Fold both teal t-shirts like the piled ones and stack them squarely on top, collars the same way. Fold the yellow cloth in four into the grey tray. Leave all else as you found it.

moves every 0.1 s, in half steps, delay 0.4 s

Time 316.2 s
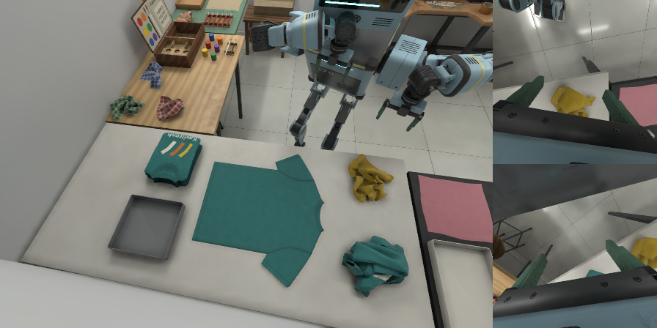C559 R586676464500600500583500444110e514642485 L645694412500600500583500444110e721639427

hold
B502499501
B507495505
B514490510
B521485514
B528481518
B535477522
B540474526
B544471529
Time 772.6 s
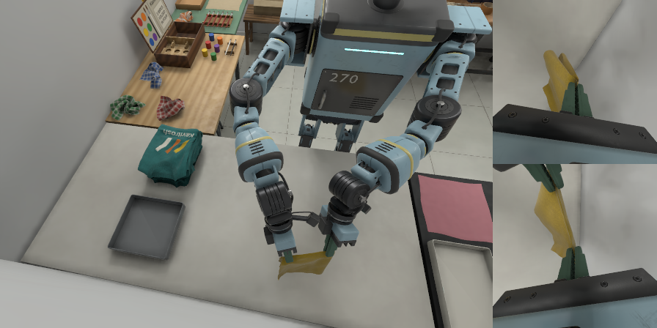C559 R526681282523585453507450413004e497627383 L552681285490585449517451415003e620625358

hold
B500499499
B501495497
B502490495
B503485492
B504481489
B505476487
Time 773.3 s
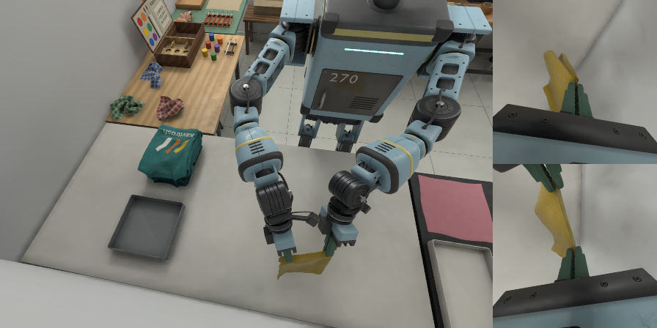C559 R526681282523585453507450413004e497627383 L551681285490585449517451415003e620625358

B505473485
B506470484
L498500500 B506467482
B507465481
B507463480
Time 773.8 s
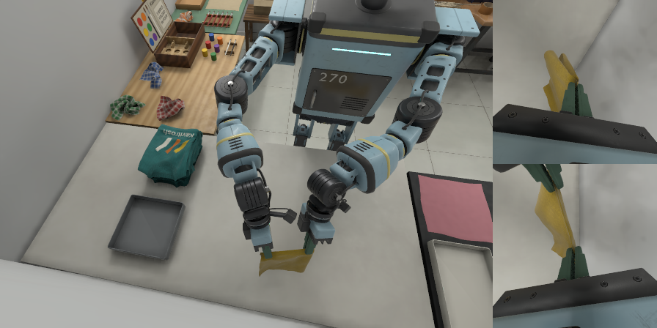C559 R510681285521585452504450413004e486627387 L535681287488585449513451414003e608625358

B507463480
R500500500 B507463480
B507463480
B507465480
B506467482
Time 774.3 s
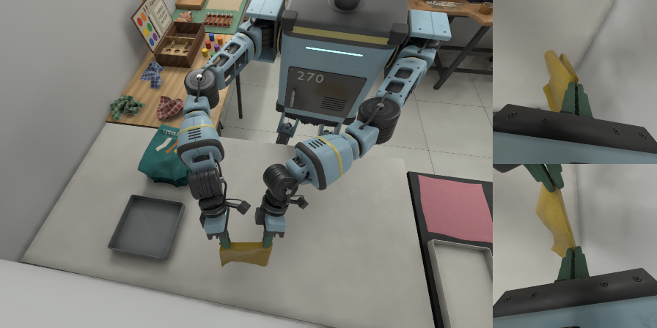C559 R479681292518585451498450413004e463627395 L505681293485585450507451413003e583625358

B506470483
B505472485
B505476487
B504480489
B503485492
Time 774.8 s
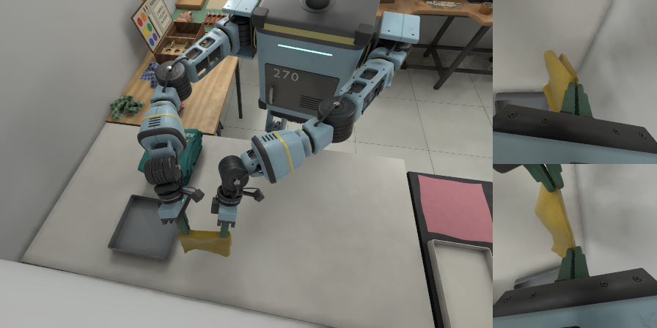C559 R449681302514585450491450414004e440627406 L475681301481585451501451413003e557625360

B502490494
B501495497
hold
B500499500
B500498499
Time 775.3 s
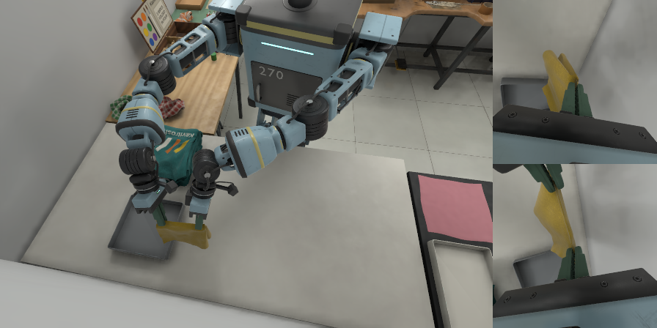C559 R432681309512585449488450414004e426627414 L457681307479585452497451413003e540625362

B501497498
B501496498
B501495498
B501495497
B501494496
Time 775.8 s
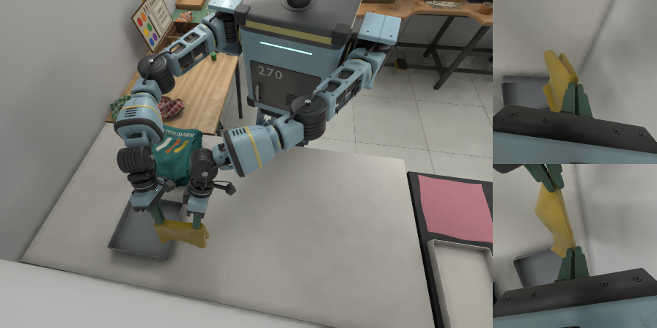C559 R430681310512585449487450414004e425627415 L456681307479585452497451413003e538625363

B502493496
B502493496
B502492496
B502491495
B502491495
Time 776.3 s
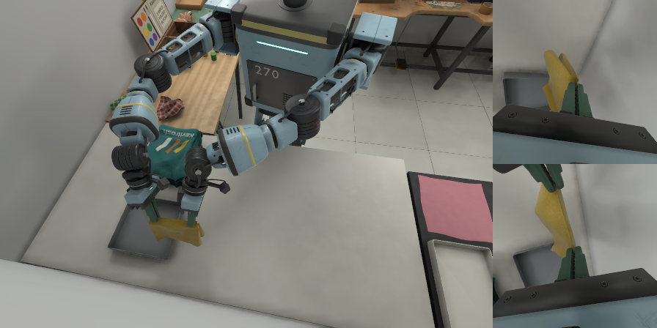C559 R426681312511585449486450414004e422627417 L451681309478585453496451413003e535625363

B502491495
B502490495
B502489494
B502489494
B502490494
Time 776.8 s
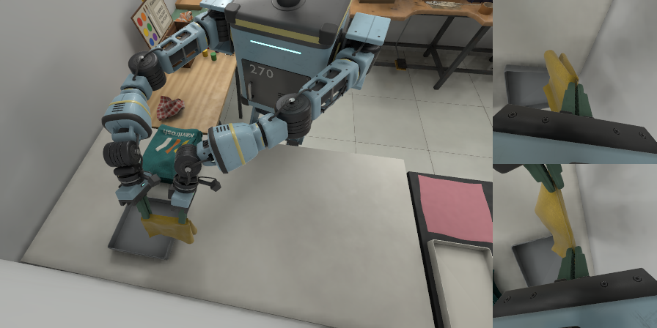C559 R419681315510585449485450415004e416627420 L444681311478585453494451413003e529625364

B502490494
B502489494
B502489495
B502490495
B502490495
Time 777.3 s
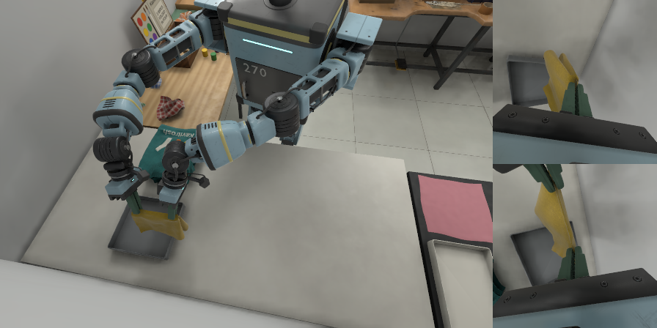C559 R410681319509585448483450415004e410627424 L435681315477585453492451413003e521625366

B502491495
B502491495
B502491495
B502492495
B501493496
